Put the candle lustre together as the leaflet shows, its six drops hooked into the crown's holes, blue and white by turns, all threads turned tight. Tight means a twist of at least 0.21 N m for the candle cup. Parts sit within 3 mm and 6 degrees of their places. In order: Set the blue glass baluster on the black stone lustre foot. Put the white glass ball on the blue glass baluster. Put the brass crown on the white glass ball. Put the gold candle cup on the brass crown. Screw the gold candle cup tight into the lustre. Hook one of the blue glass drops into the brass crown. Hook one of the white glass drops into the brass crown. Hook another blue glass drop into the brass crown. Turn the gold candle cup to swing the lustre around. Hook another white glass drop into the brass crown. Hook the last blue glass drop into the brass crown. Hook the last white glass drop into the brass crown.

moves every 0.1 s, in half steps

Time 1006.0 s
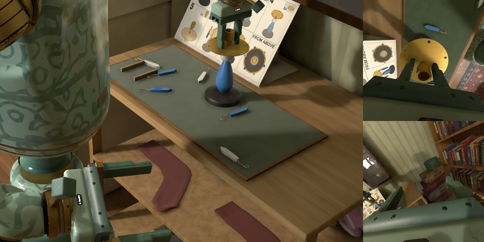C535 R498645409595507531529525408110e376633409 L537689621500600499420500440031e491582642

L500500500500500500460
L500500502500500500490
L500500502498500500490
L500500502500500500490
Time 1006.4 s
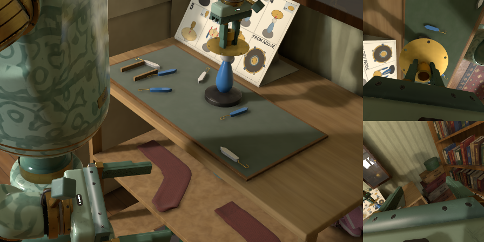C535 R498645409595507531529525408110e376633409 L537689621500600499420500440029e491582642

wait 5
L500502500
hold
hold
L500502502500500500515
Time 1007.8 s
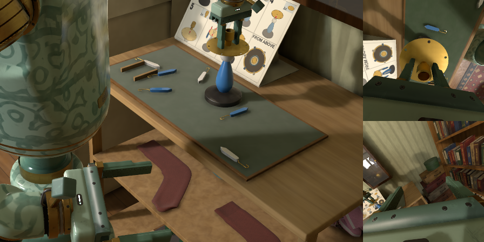C535 R498645409595507531529525408110e376633409 L537689621500600499420500440044e491582642

L500500500500500500460
L500500500498500500460
L500500500498500500461
hold
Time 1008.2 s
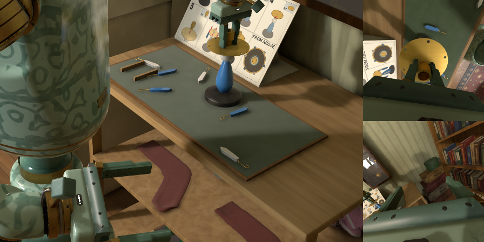C535 R498645409595507531529525408110e376633409 L537689621500600499420500440029e491582642

L500500500500500500500
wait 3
L500502500
hold
hold
L500502502500500500515
hold
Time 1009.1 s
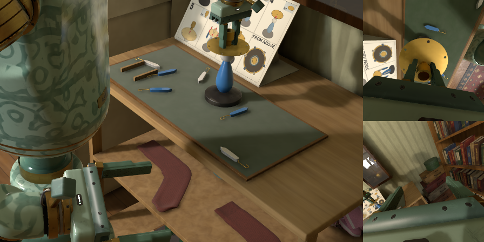C535 R498645409595507531529525408110e376633409 L537689621500600499420500440043e491582642

L500500500
hold
L500500500500500500460
L500500500500500500460
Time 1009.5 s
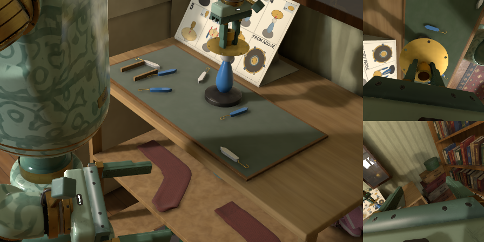C535 R498645409595507531529525408110e376633409 L537689621500600499420500440029e491582642

L500500500500500500470
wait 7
L500502500
hold
hold
L500502500500500500515
hold
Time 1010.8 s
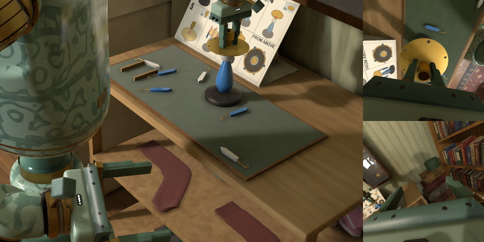C535 R498645409595507531529525408110e376633409 L537689621500600499420500440043e491582642

hold
hold
L498500500500500500460
L498500500500500500460
L500500500500500500464
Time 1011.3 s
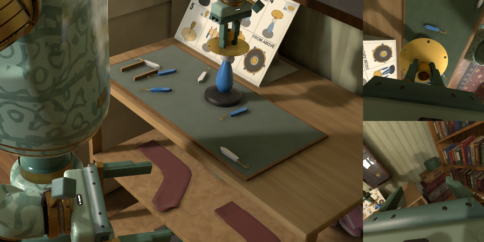C535 R498645409595507531529525408110e376633409 L537689621500600499420500440029e491582642

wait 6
L500502500
hold
hold
L500502500498500500515
hold
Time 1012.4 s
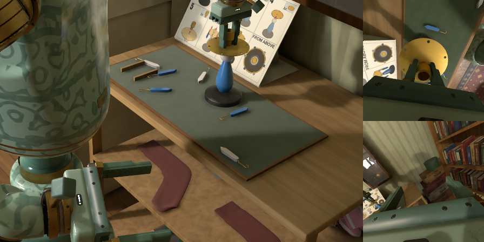C535 R498645409595507531529525408110e376633409 L537689621500600499420500440043e491582642

L500500502500500500500
hold
L500500500500500500460
L498500500500500500460
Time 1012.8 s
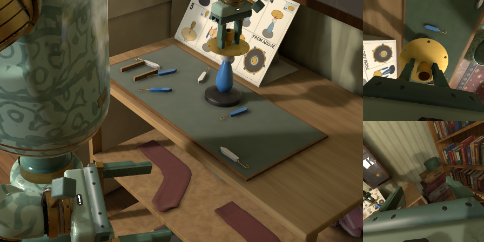C535 R498645409595507531529525408110e376633409 L537689621500600499420499440039e491582642

L498500500500500500461
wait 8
L500502500
hold
hold
L500502502500500500515
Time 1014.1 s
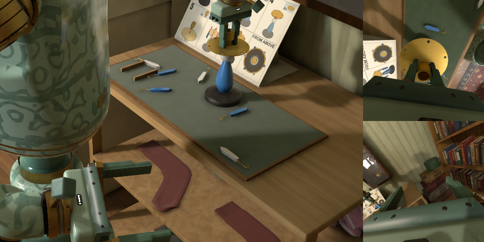C535 R498645409595507531529525408110e376632409 L537689621500600499420500440029e491582642

hold
L500500500
hold
L500500500500500500460
L500500500500500500460
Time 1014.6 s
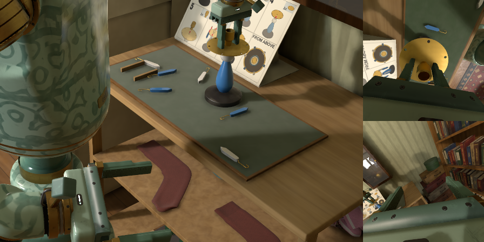C535 R498645409595507531529525408110e376633409 L537689622500600499420500440044e491582642

L500500500500500500460
L500500500500500500490
L500500500500500500490
L500500500500500500490
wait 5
L500502500
hold
hold
L500502500500500500515
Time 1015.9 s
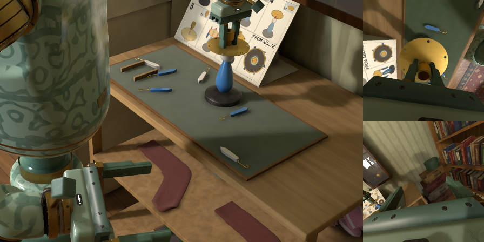C535 R498645409595507531529525408110e376632409 L537689621500600499420500440029e491582642

hold
hold
L500500500
L500500500498500500460
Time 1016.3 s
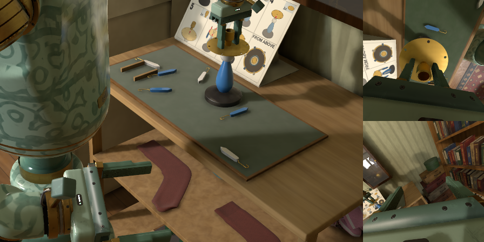C535 R498645409595507531529525408110e376633409 L537689621500600499420500440044e491582642

L500500500498500500460
L500500500500500500470
hold
hold
hold
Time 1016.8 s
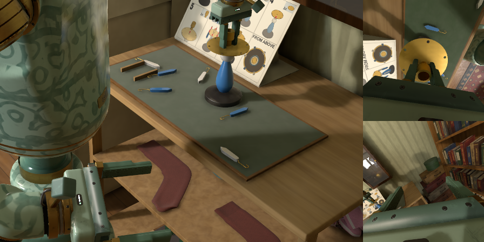C535 R498645409595507531529525408110e376633409 L537689621500600499420499440029e491582642

hold
hold
L500502502
hold
hold
L500502500500500500515
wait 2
